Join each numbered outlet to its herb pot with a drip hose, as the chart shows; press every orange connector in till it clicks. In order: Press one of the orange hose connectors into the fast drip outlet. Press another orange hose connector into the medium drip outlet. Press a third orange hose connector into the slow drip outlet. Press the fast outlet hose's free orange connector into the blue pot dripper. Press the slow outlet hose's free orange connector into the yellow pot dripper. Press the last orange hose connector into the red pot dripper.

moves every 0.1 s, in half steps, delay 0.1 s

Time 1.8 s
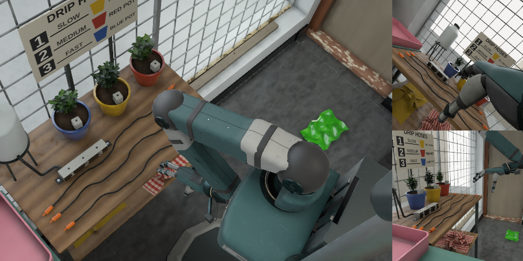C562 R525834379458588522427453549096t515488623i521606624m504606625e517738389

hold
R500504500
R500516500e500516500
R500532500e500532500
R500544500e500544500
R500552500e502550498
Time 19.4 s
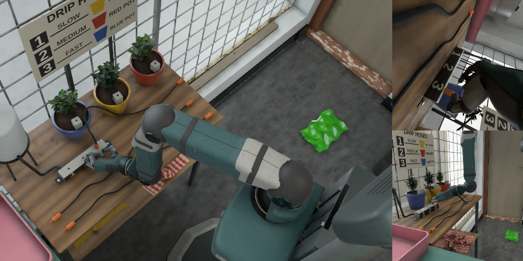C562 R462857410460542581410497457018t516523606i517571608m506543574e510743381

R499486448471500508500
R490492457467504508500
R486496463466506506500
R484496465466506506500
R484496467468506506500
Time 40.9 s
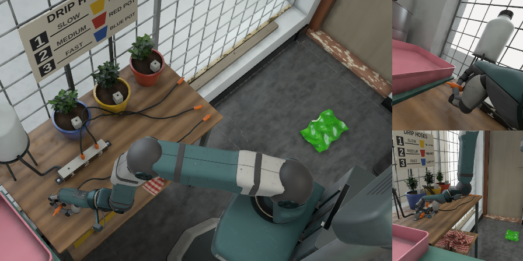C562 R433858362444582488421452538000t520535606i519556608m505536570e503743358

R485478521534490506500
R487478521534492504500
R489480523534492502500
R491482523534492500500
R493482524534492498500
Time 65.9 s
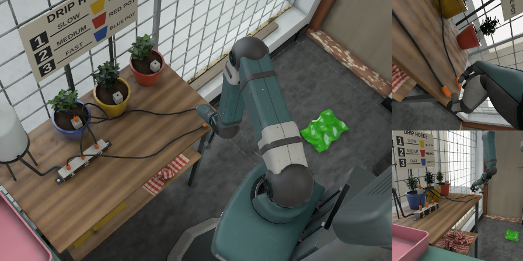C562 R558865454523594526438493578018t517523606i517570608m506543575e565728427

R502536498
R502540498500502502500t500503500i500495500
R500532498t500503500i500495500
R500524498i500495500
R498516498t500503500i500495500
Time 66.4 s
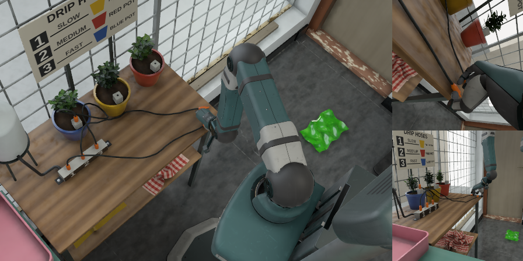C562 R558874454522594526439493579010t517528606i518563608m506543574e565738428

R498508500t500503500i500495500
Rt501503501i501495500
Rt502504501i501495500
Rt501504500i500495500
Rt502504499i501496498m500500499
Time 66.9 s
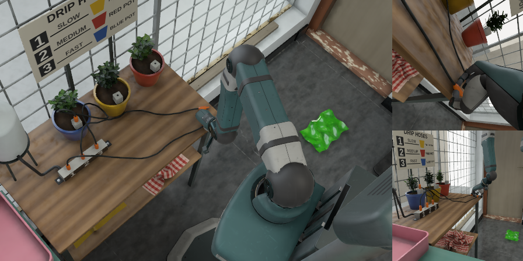C562 R558874454522594526439493579003t516531606i519557608m506543574e564738428

Rt502513493i502488492m500500497
Rt504521488i505481486m500500497
Rt503522486i502479484m500500497
Rt505522487i501479485m500500497
Ri504478485m500500497
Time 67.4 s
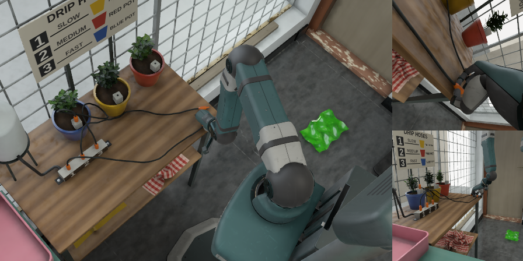C562 R557875453522594526439493579000t516535604i519557607m506543570e564738428

Rm500500497
Rm499497495
Rt504521487i504480487
hold
hold
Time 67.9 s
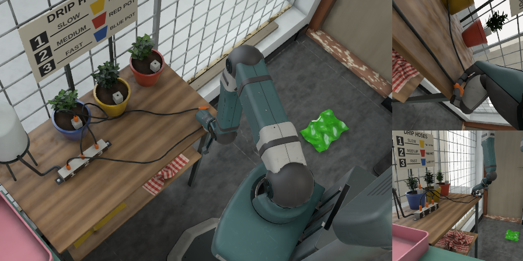C562 R557875453522594526439493579000t517535605i519557607m506541564e564738428

hold
hold
hold
hold
hold
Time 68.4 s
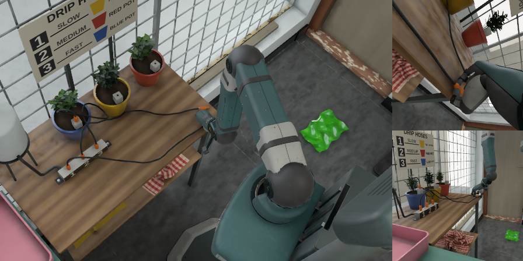C562 R557875453522594526439493579000t517535605i519557607m505540564e564738428

hold
R502482500502502502500
R500460500506504506500
R498452498511506511500
R498456494515510515500
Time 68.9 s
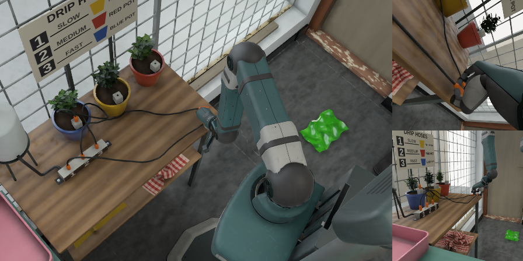C562 R557868453518594529441486580000t517536605i519557608m505540564e564734427

R496454496519512521500
R496454496521512523500
R496452494523512525500
R496452492524510527500
R494452494522510527500
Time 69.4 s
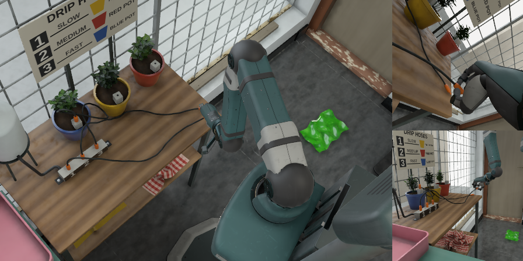C562 R555854452502589546457459580000t517536605i519557608m505540564e564733427

R490454495520508529500
R482454497518506531500
R476456497514504533500
R470458498510504535500
R462460500508502537500
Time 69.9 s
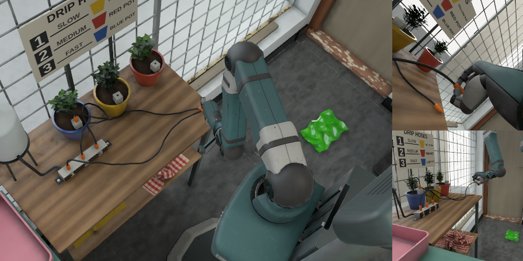C562 R549842452480579559477438575000t516536605i519557608m505540564e562733427

R454462503502498536500
R450466505498496536500
R444472505494496536500
R440474506490494533500
R437476508486494533500
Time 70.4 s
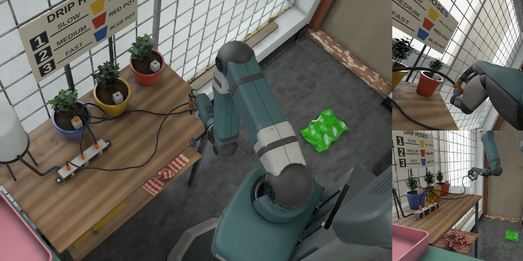C562 R534832453454569555496436577000t516536605i519557608m505540564e554729423

R435478510486494533500
R435480510484494531500
R435482510484494531500
R435484514482496531500
R435488514482496531500
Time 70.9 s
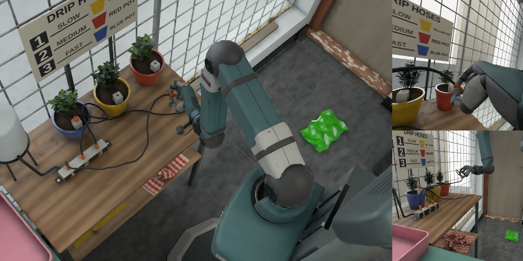C562 R515827456431559542510450586000t516536605i519557608m505540564e547724418

R435492516482496531500
R435496520480496529500
R435500522480498529500
R437502522480498529500
R436506524478498529500
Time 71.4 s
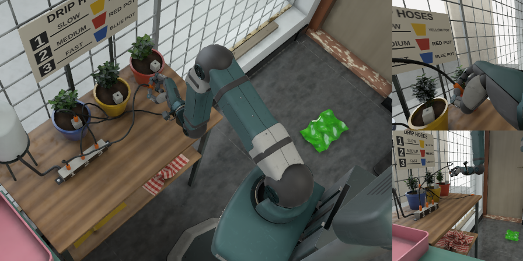C562 R496825461415543531519471594000t516536605i519557608m505540564e540726415

R438508528478498527500
R440508527481500525500
R446510525481500523500
R455508521483500521500
R463506518487500517500
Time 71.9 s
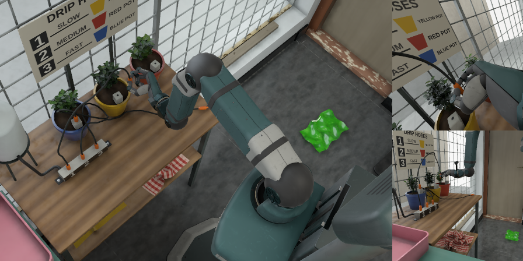C562 R480827468407527524523494597000t516536605i519557608m505540564e535732412

R473504512491500512500
R481504509494500508500
R492500506496500504500
R498500502
hold
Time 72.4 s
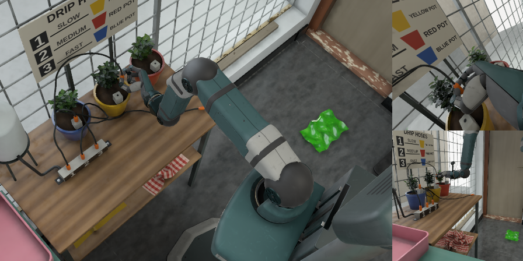C562 R475828470405521522523501597000t516536605i519557608m505540564e534734412

hold
hold
hold
hold
R495504486502498502500
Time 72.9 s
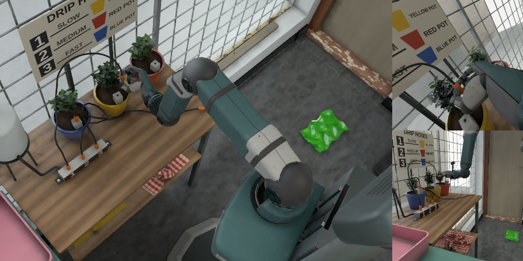C562 R475828470405522522523501597000t516536605i519557608m505540564e534734412

R490508471504496504500
R488510465506494506500
R488512465506494506500
R490514471506494504500
R491518477504496502500
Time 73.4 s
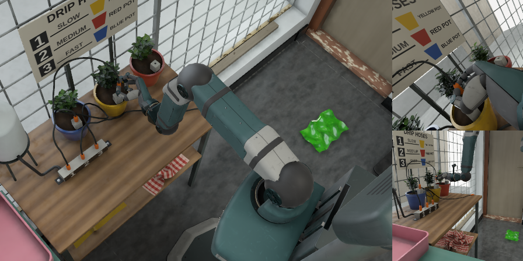C562 R472831462403516519519497598000t516536605i519557608m505540564e531740410

R495516488502498502500
R498516496
R500514500
R500514500
R500516498
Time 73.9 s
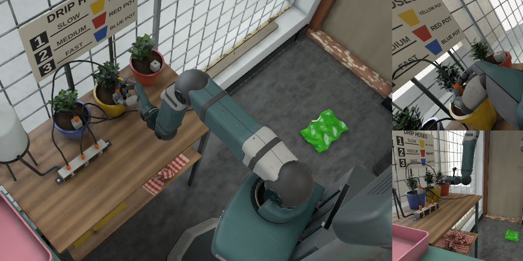C562 R472835460403515518518497598000t517536605i519557608m505540564e530744409

R500516498
hold
hold
hold
hold
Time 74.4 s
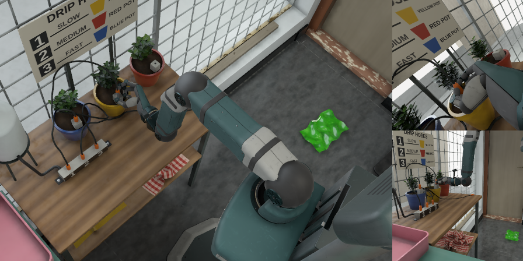C562 R472836460403515518518497598000t517536605i519557608m505540564e530746409

R500508500
R500514500
R498518500
R498520498
R498520498
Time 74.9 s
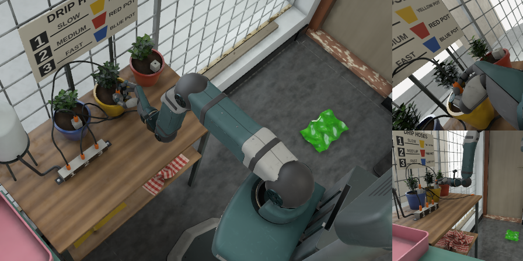C562 R472838460403515518518496598000t519536604i519557608m505540564e530748409

R500518498
R502518498i503484490
R500520498i502486492m500499501
hold
Rm499498502
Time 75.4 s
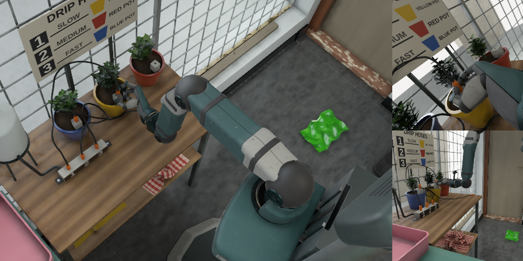C562 R472839460403516518517496598000t521537605i520559610m506541563e530749409

Rm499498503
Ri500487492m499497503
Rt500515491i500490495m500499502
R498510502t500505497i501496498m500500501
R498506504t500499500i501500500m500501500
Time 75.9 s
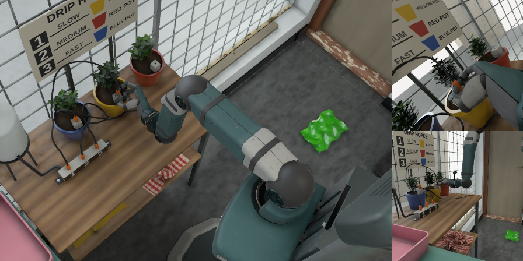C562 R472839460403516518517496598000t521537605i520560610m505540564e530749409

R498502506t500496501i500502500
R500498504t500495500i500504499
R502496502t497488501i498513498m501501505
R508494500t496486502i497510498m501503508
R524490497500502500500t496492502i497505499m501502509
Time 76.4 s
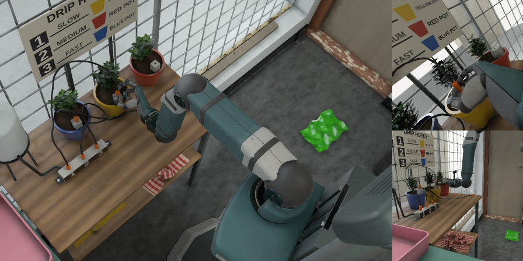C562 R473839460403516518518497598016t519525606i519571609m506542567e530748409

R540482494500504500500t498498500i498500499m501502507
R559478491500506498500t499501499
R571478490502508494500
R574488494505508482500
R574500500506508472500
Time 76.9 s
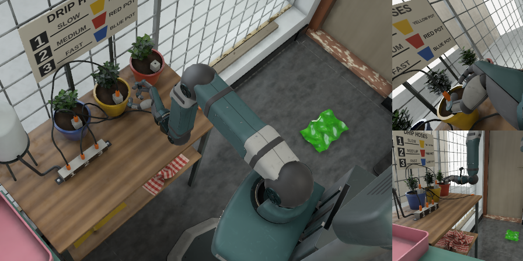C562 R489834458406522525524493597019t517523606i517571608m507544574e535739413

R566508506506506466500
R560512509506504464500
R558514509504504464500
R558516509502502464500
R558516509502502462500
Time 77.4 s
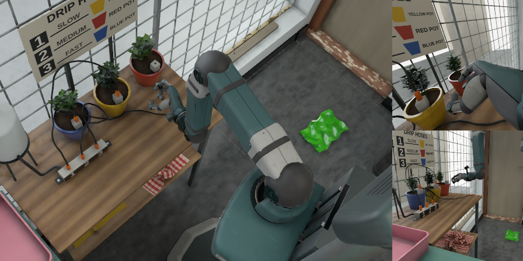C562 R507839461419551531524481595019t517523606i517571608m507544574e544732418

R558516509502500462500
R557516511500500464500
R560516509498498464500
R559516511498498464500
R561518512496496464500
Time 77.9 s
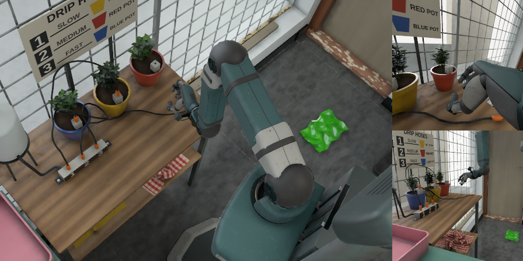C562 R524844463441575530515474595019t517523606i517571608m507544574e552726422

R559520513496494464500
R559522511494494464500
R557524513494492464500
R557526515492490463500
R555530515490490465500
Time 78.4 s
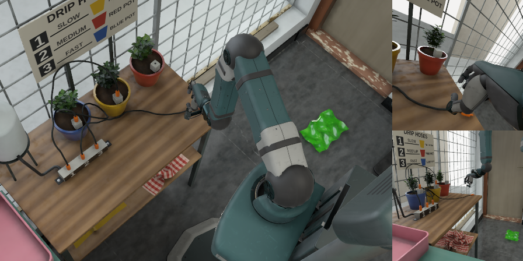C562 R540851466469592522499476597019t517523606i517571608m507544574e561722424

R551532517490488467500
R547536517490486469500
R543538517492486471500
R533536516491486475500
R527532514491488479500
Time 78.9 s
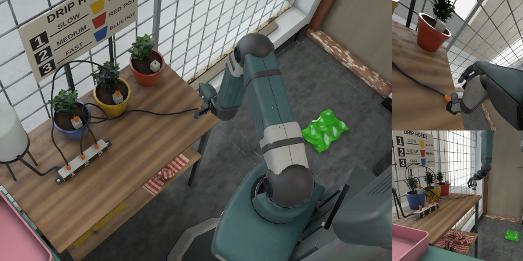C562 R553862470493599511481488598019t517523606i517571608m507544574e568725427

R519526509493490486500
R514518507497494490500
R508510504
hold
R502500500500500500500
